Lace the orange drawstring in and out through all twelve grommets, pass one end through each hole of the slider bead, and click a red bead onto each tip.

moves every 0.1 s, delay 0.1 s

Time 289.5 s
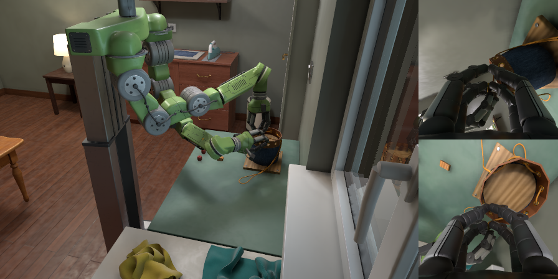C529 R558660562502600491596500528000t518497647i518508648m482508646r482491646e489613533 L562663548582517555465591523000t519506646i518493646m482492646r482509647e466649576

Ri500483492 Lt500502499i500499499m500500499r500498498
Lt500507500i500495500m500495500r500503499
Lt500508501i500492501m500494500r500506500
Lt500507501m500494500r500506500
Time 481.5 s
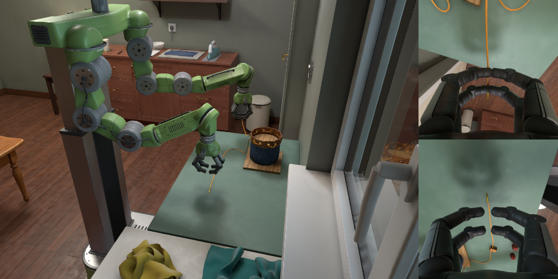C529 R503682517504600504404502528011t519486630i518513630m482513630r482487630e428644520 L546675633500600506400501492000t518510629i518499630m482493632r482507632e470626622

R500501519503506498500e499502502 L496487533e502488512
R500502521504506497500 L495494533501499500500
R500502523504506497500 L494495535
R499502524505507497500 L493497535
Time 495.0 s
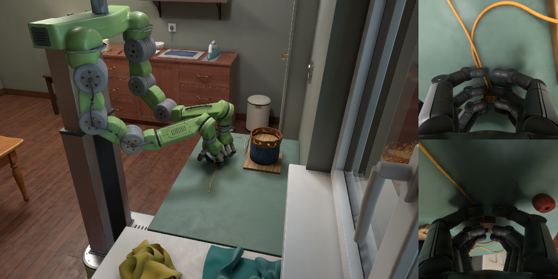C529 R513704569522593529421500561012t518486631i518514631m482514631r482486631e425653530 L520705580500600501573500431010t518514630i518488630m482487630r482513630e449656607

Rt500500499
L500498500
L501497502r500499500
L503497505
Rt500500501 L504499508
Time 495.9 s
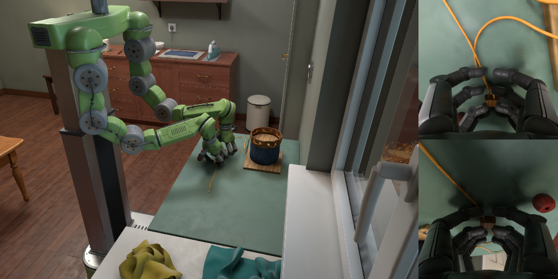C529 R513704569522593529421500561012t518486631i518514631m482514631r482486631e425653530 L522705583500600501573500431012t518514631i518486630m482486631r482514631e451655608

hold
hold
Lt500495500i500505500m500506500r500495500
hold
Li500505500r500495500
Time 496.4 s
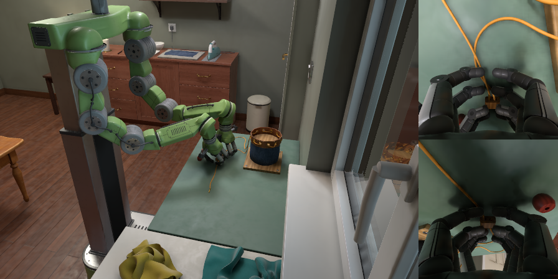C529 R513704569522593529421500561012t518486631i518514631m482514631r482486631e425653530 L522706583500600501573500431008t518512631i518488631m482488631r482512631e451655608

Lt500496500i500505500m500506499r500495500
Li500505500r500495500
Lt500496500i500505500m500505500r500495500
Lt500496500i500505500m500505500r500494500
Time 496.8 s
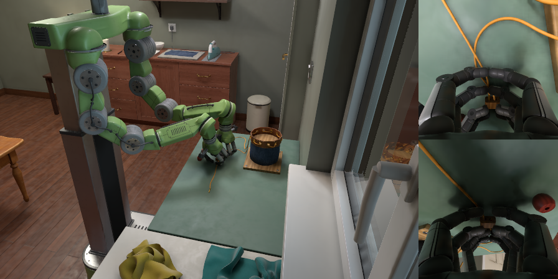C529 R513704569522593529421500561012t518486631i518514631m482514631r482486631e425653530 L522706583500600501573500431000t518508631i518494631m482493631r482507632e450655608

Lt500495500i500506500m500506499r500493499
Lt500495499i500506499m500502498r500498498
Lt500494499
Lt500496496i500507495m500507495r500493495
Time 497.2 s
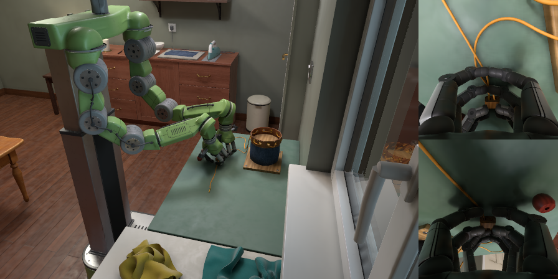C529 R513704569522593529421500561012t518486631i518514631m482514631r482486631e425653530 L522706583500600501573500431000t518506633i518494633m482493633r482507633e451655608

Lt500495495i500509494m500510495r500490495
hold
L499500499r500490495
Rt500499500 L497500496
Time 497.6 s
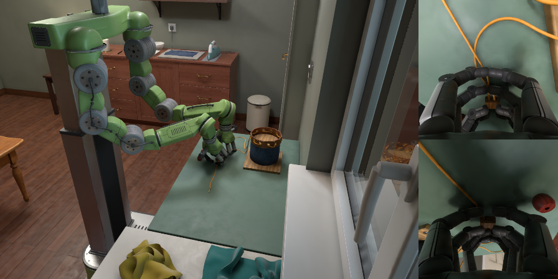C529 R513704569522593529421500561012t518486631i518514631m482514631r482486631e425653530 L522706583500600501573500431000t518506632i518495632m482494632r482506633e451655608

L495500493
Rr500498502 L494499492
L495499493
hold
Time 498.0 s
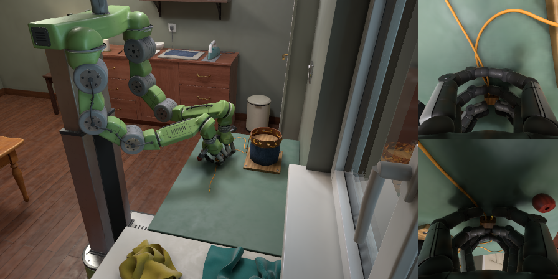C529 R513704569522593529421500561012t518485631i518514631m482514631r482486631e425653530 L521706581500600501573500431000t518506632i518495632m482494633r482506633e450655608

Rt500501500 L498500498
hold
hold
hold
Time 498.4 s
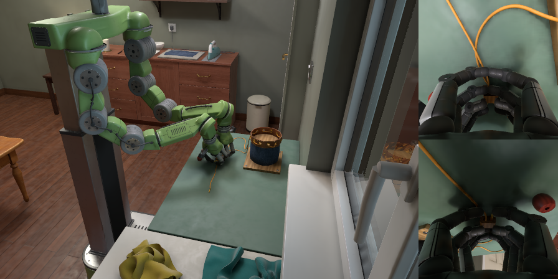C529 R513704569522593529421500561012t518486631i518514631m482514631r482486631e425653530 L520706580500600501573500431000t518506632i518495632m482494633r482506633e449656607

Rr500498501
hold
hold
hold
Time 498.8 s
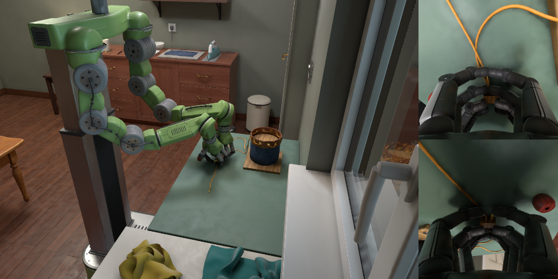C529 R513704569522593529421500561011t518486631i518514631m482514631r482486631e425653530 L520706580500600501573500431000t518506632i518495632m482494633r482506633e449656607

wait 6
Rm500503501r500499501
hold
Rm500502501
Lt501498497i500505495m500506495r500494495
Rr500499502 Lt501503498i500498497m500499497r500501497
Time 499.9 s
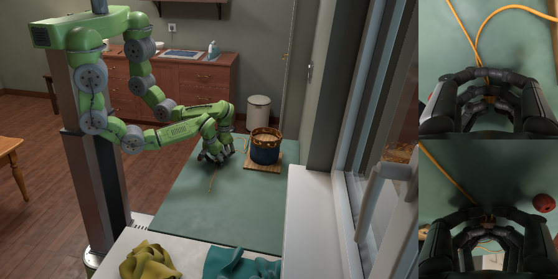C529 R513704569522593529421500561011t518486630i518514631m482514630r482486630e425653530 L520706580500600501573500431000t518506632i518495632m482494633r482506633e449656607

Rm500501502 Lt500507500i500492499m500493498r500507498
Lt500507500i500491500m500492499r500508499
L499499499r500507500
Li500497500m500497500r500503500
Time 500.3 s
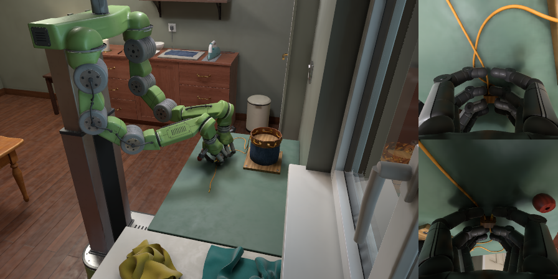C529 R513704569522593529421500561011t518486631i518514631m482514631r482486631e425653530 L520706580500600501573500431007t518512631i518489631m482489630r482511631e449656607

Rm500501501
hold
R496500498498501502500m500500501r500500501
R493498496496502503500 L500499500
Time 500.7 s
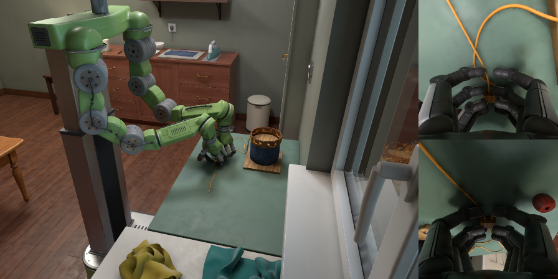C529 R513704569522593529421500561011t518486631i518514631m482514631r482486631e425653530 L520706579500600501573500431012t519514631i518486631m482486630r482514631e449655607

R490497495494503505500 L500493501
R489497494493503506500 L501487502499500500500
R490497495492503507500 L499489499496501503500
R491499496492504507500m500499499r500500499 L497496495493500507500
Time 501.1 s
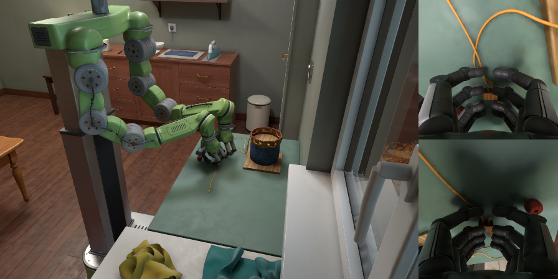C529 R509704566517597520423500564011t518486631i518514631m482514632r482486632e425652530 L521702580500600499573500431012t519514631i518486631m482486630r482514631e450655607

R495501498493503506500 L496500493492500509500
R498504499494503505500 L496501493491500509500
R500504501495502505500 L496501493490500508500
R500504501495502505500 L496500493491500508500
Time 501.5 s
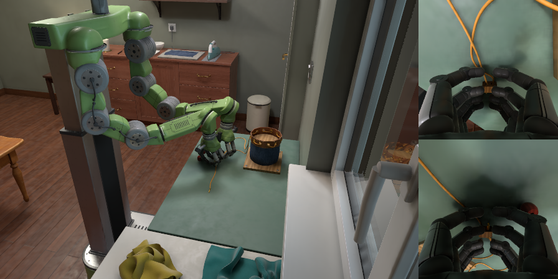C529 R507704565509599510426500568011t518486631i518514631m482514631r482486631e428649533 L519703577488599488572500431012t519514631i518486631m482486630r482514631e453653608

R500505501496502503500 L496502495494500506500
R500506501 L497505497497500503500
R499504501
L499501499
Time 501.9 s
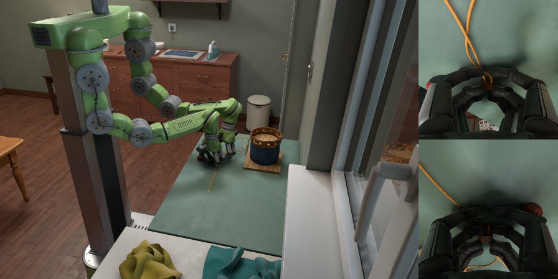C529 R508707566506600506428500569011t518487630i518513630m482513631r482486631e432648535 L518704575481596480572500431012t519514631i518486631m482486630r482514630e456652608

R499501500 L499501500500500500500
hold
Rt500502501i500498501m500497500r500502500 Lm500500501
Rt500504500i500495500m500495500r500505500
Rt500504500m500495500 Lr500501501
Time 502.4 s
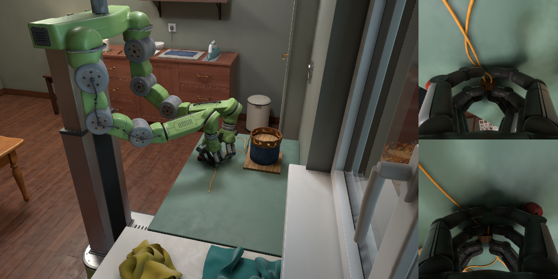C529 R507707566506600506428500569010t518487630i518513630m482513631r482486631e432648535 L518704575481596480572500431012t519514631i518486631m482486630r482514630e456652608

Rt500504500i500495500m500495500r500505500
Rt500503500i500496500m500495499r500505500
Rt500503500i500496500m500495499r500505500
Rt500503501i500496501m500500499r500499500
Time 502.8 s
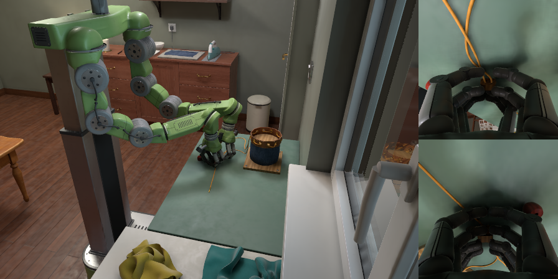C529 R508707566506600506428500569000t519492630i518508630m482508631r482491631e432648535 L518704575481596480572500431012t519514631i518486631m482486630r482514630e456652608

Rt500504500i500495500
Rt500504500i500495500r500500499 Lm500499501
Rt500505500i500494500 Lr500501501
Ri500494499
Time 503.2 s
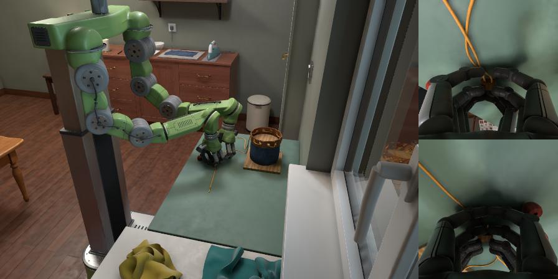C529 R508706566506600506428500569000t519494631i518506631m482507630r482491631e432648535 L518704575481596480572500431012t519514631i518486631m482486630r482514630e456652608

Rt500505499
Rt500502497i500495497m500498499r500502499 Lm500499502r500501502
Rt500504496i500492495m500495497r500505497
hold
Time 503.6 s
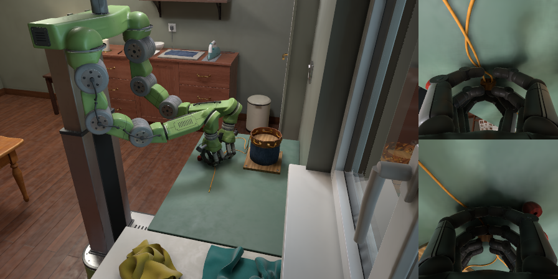C529 R508706566506600506428500569000t519495632i518506632m482507630r482491630e432648535 L518704575481596480572500431012t519514631i518486631m482486630r482514630e456652608

Rm500495498 L499501500r500502501
Rr500505498 Lm500499501
hold
hold
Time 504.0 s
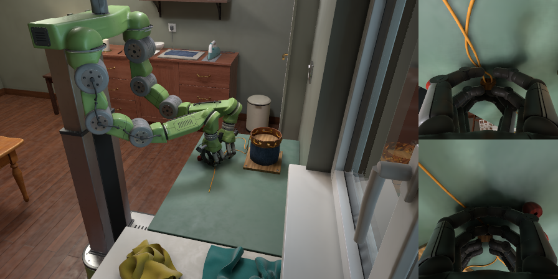C529 R508707566506600506428500569000t519494631i518505631m482507630r482492630e432648535 L518704575481596480572500431012t519514631i518486631m482486631r482514631e456651608

hold
hold
hold
hold
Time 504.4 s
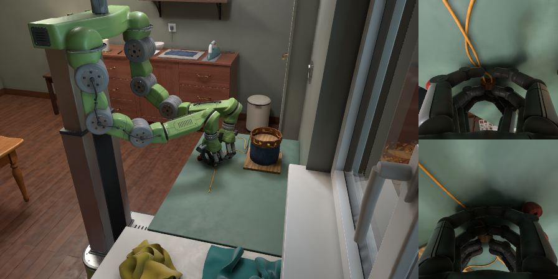C529 R508707566506600506428500569000t519494631i518505631m482506630r482492630e432648535 L518704575481596480572500431012t519514631i518486631m482486631r482514631e456651608

hold
R496502497t500506497i500491495m500495497r500506497
R493502494t500508495i500488493m500491495r500509495 Lm500498500
R491501492t500509495i500487492m500490494r500510494
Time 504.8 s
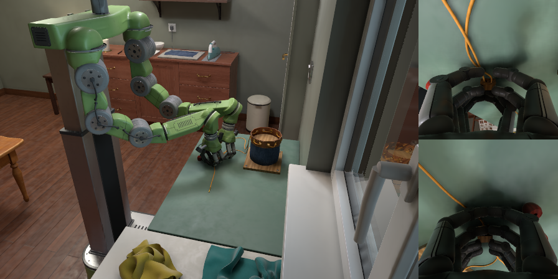C529 R507707566506600506428500569000t519494631i518505631m482506630r482492630e432648535 L518704575481596480572500431012t519514631i518486631m482486631r482514631e456651608

R491501491
R490499490
R489497489 Lm500499501
R489495489
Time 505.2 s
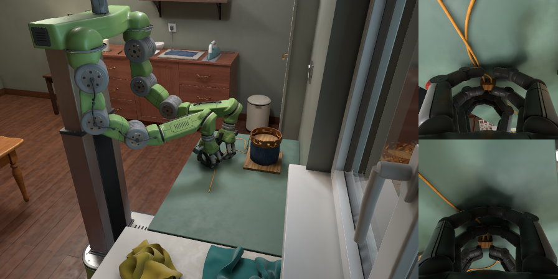C529 R503706562506600506428500569000t519495631i518506631m482506630r482492630e428649533 L518704575481596480572500431012t519514631i518486631m482485630r482514631e456652608

R490495490
R494496494 Lm500500501
hold
R499500499
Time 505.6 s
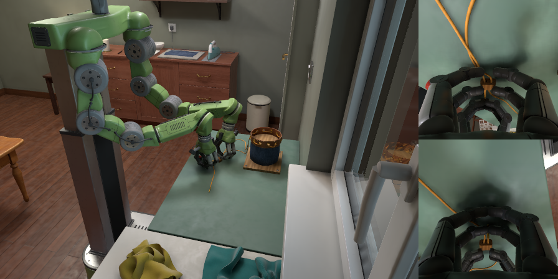C529 R501705559506600506428500569000t519495631i518506631m482506630r482492630e424650531 L518704575481596480572500431012t519514631i518486631m482485631r482514631e456652608

hold
hold
Rt500505497i500492496m500495497r500505497
R499499499t500502498i500495497m500498498r500502498
R496499492500498501500t500501498i500496497 Lm500500501
